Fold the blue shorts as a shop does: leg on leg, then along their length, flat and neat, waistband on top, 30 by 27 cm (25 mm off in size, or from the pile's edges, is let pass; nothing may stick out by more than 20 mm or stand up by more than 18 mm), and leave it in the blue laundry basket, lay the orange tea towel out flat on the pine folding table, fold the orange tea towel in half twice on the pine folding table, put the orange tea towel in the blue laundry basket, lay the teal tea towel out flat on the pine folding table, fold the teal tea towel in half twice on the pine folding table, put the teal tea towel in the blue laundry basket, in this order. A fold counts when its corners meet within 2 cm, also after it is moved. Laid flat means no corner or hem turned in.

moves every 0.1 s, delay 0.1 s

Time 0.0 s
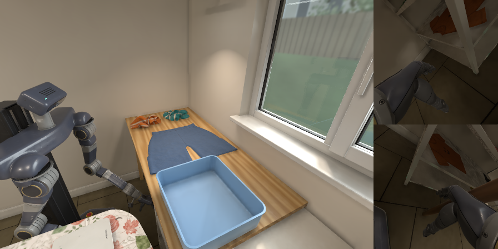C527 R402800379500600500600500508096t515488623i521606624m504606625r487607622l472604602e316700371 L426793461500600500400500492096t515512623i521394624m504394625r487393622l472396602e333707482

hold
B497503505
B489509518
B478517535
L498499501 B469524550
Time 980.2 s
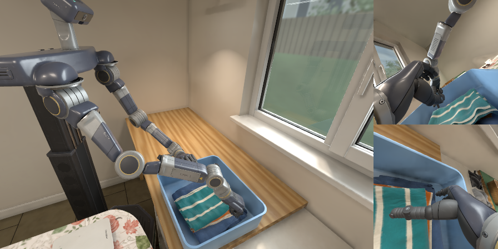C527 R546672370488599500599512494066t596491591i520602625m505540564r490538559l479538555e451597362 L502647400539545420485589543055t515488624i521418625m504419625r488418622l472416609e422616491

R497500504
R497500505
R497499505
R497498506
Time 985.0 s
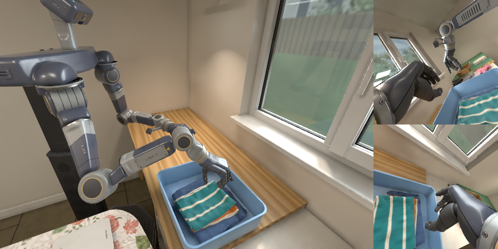C527 R525622370511599500599489498057t515505625i521602625m504551625r488551622l472553610e426607347 L497617426558560445460580544014t515469625i521441626m504441626r488440622l472440609e395621508

R469486502500498495500t500508500 L495494538502489505500t500494500i500506500m500506500r500505500l500505500e474502496
R470487501500498495500t500510500 L495496538502490505500t500494500i500506500m500506500r500505500l501505500e477500498
R471488501500498496500t500510500 L495496537502490505500t500494500i500506500m500505500r500505500
R472490501500498496500t500509500 L495497536502491504500t500494500r500505500
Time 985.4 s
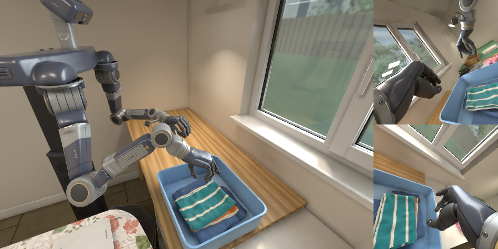C527 R512616370519598500598481501046t515516625i521602625m504551625r488551622l472553610e414613350 L496614442562565456447576539000t515462625i521447626m504448626r488446622l473446609e384621508

R474492502500498496500t500508500 L496498535502491504500l500501500
R476494502500498496500t500508500 L497498533501492504500t500492497i500505498m500503498e489496510
R477495501500498497500t499507500 L497498531501493504500t501487495i499508497m500503498e491496510
R479497501500499497500t499507500 L496499527501493503500t502483493i499510496m500504498e491497505
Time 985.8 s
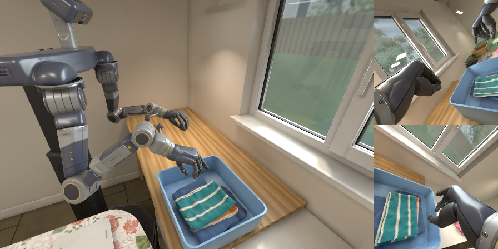C527 R502613371525597501597475504036t515525625i521602625m504551625r488551622l472553610e404619358 L495614457562570466439571534000t515458624i521449626m504450625r488449622l473447609e379619512

R482499501500499498500t500506500 L497499523501494502500t502487495i499508497
R488499501500499499500t500506500 L498499515501497501500t501496499i500504499m500501500
Rt500506500 L499499506501499501500t501498499i500503499
Rt500506500 Li500503499
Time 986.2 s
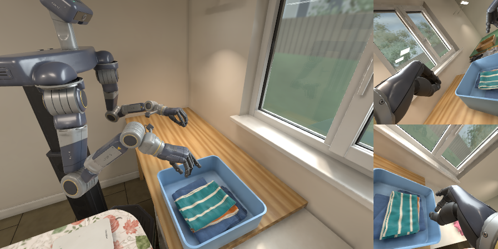C527 R497613371528596501596472505029t515533625i521602625m504551625r488551622l472553610e399621365 L494614464563572470435569531000t515458624i521449626m504450625r488449622l473447609e376618513

Rt500505500 Lt500498499i500502499m500500499
Rt500505500
Rt500505500
Rt500505500 L498500500
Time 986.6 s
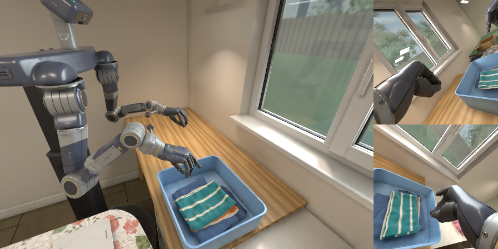C527 R497613371527596501596473505023t515539625i521602625m504551625r488551622l472553610e400621365 L495614464562572470435569531000t514460624i521451625m504450624r488449622l473447609e377618513

Rt500503499i501500500m500499500r499510501l499508500 L498500499m500500501
Rt501510496i500495501m500497498r500519500l500519500
Rt500502500i500497500m500500499r500499500l500504500
Rm500501500r500494499l501493499
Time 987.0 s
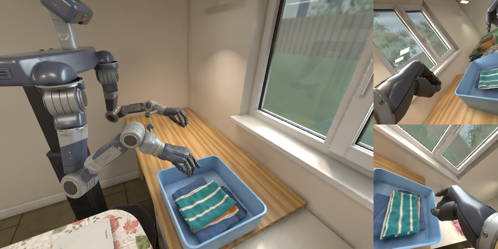C527 R497613371527596501596473505013t516545623i521596627m504550625r487563622l472566610e400621365 L495614464563572470435569531000t514460624i521451625m504450625r488449622l473447609e376618513

Ri500504498r500494499l501493499 Li500499500
Rr500494499l501493500 Lt501497499
Rm500499500
Rl500496500
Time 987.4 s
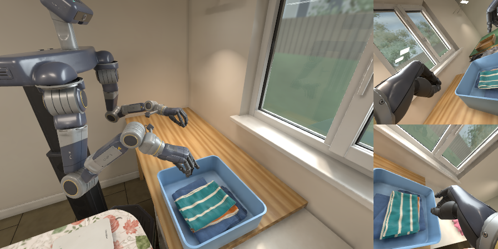C527 R497613371527596501596473505015t516543625i520595627m504551625r487552621l472555610e400621365 L495614464563572470435569531000t514460624i521451625m504450625r488449622l473447609e376618513

Rt500507497i500504499m500498499r500520500l500515500
Rt501512495i500501500m500497498r500519501l500519500 Li501496501r500499500l500499500
Rt499496501i500503500m500509502r500524502l500525500 Lt500510502i501488503m499487503r499488503l497488502
Rt499465505i501507498m499537504r501523502l500529497 Lt500532503i504461504m499468505r498464504l496466501
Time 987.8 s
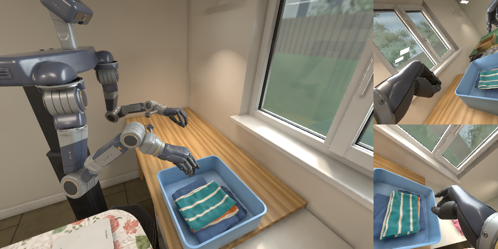C527 R497613371527596501596473505010t517550622i520596627m504551625r487571622l472572610e400621365 L495614464563572470435569531000t514461624i522449626m504448626r488446623l472444610e376618513

Rt496443502i501509497m499550501r501527501l500526495 Lt500550499i501451501m500450501r499452500l499459497
Rt500452499m500540499r501528498l500521493 Lt501543496i499455496m501461498r501461498l502464492
Rt500469495i500506498r500519498l500512495 Li498475494
Rm501510498r500510498 Lm501489497r501490497l502490495
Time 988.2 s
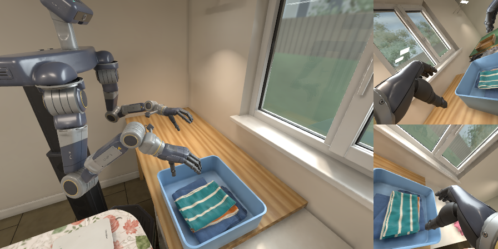C527 R497613371527596501596473505088t514497626i521601626m503599627r488601623l472600604e400621365 L495614464563572470435569531092t515508624i522400626m504402627r487400624l471403606e376618513

Rl500503498 Lt500502499i499497499m500494498r500495498
hold
Lt500499500
hold
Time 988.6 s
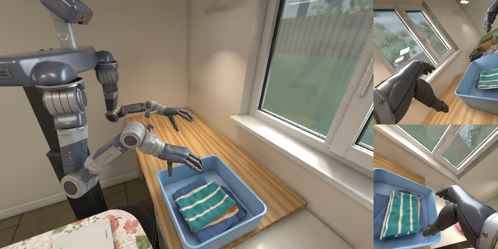C527 R497613371527596501596473505096t515488623i521604625m504606626r488607622l472602604e400621365 L495614464563572470435569531096t515512623i521394624m504394625r487393622l472396602e376618513

hold
hold
hold
hold
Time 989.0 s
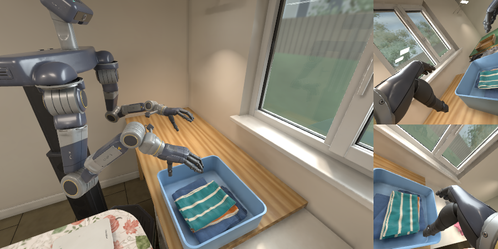C527 R497613371527596501596473505096t515488623i521604625m504606626r488607622l472601604e400621365 L495614464563572470435569531096t515512623i521394624m504394625r487393621l472396602e376618513

hold
hold
hold
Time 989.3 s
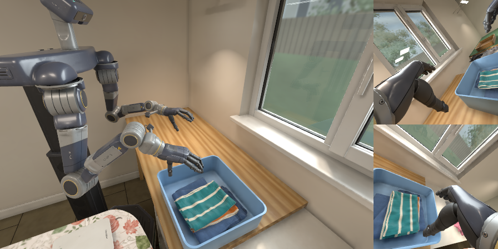C527 R497613371527596501596473505096t515488623i521604625m504606626r488607622l472601604e400621365 L495614464563572470435569531096t515512623i521394624m504394625r487393621l472396602e376618513

hold
hold
hold
hold
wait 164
done
